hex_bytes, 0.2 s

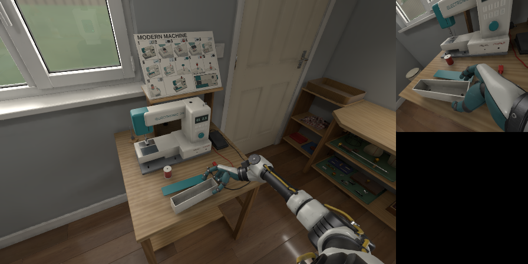R 73 648 475, -71 59 -40, -49 0 87, 64, tips 14 7 124, 23 85 126, 5 86 125, -10 40 63, -22 40 57. Base. Head -33 34. Camera 1415, 2 61 79, 100 -3 0

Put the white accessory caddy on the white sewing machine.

8008008008008008005968008008008008008008008008008018018147F980180D800800800800800
